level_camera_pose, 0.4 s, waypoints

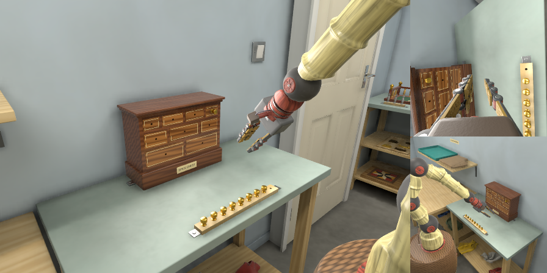R 137 312 781, -30 75 58, 46 65 -60, 30. Base. Camera 462, 0 35 94, 100 0 0
R534578445470575558546565440030 B500500500

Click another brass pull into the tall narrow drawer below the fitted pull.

R543590432488596523560526425030
